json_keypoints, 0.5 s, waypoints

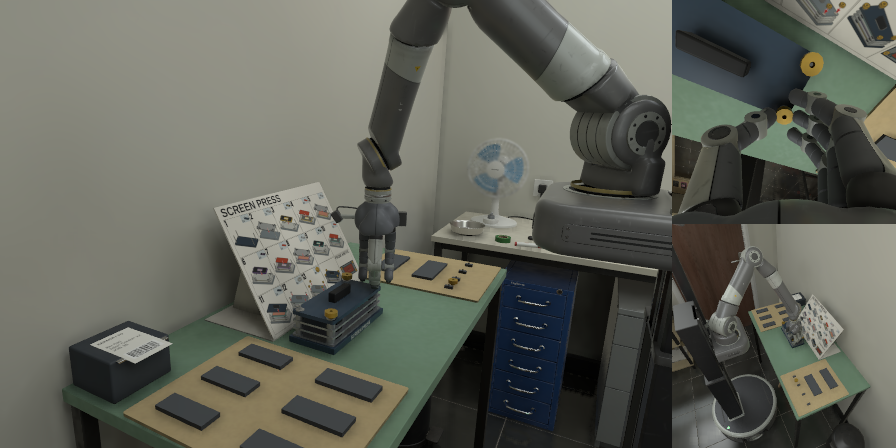R 498 6 100, 0 -2 -100, 36 -93 2, 21, tips 0 -22 176, 30 15 178, 0 22 178, -30 16 177. Base. Camera 89 968 481, 46 -85 -24, -88 -48 2
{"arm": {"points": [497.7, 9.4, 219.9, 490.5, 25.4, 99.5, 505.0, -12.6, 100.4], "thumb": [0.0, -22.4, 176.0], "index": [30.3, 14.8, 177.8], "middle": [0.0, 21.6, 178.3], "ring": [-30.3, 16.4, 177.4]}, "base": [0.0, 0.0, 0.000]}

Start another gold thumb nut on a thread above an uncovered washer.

{"arm": {"points": [501.1, 8.0, 220.1, 506.9, 15.9, 99.8, 489.9, -2.5, 100.4], "thumb": [0.0, -17.9, 175.0], "index": [30.3, 14.4, 177.8], "middle": [0.0, 16.3, 176.6], "ring": [-30.3, 15.9, 177.1]}, "base": [-0.1, 0.0, 0.000]}
